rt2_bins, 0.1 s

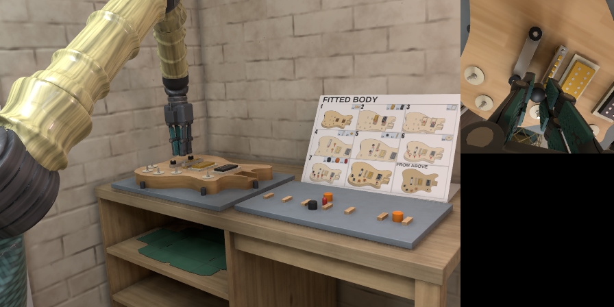R 851 48 1002, 0 0 -100, -2 -100 0, 19. Camera -277 -815 1257, 84 51 -20, 50 -86 -6

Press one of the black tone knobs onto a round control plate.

0 127 146 128 128 128 128 255
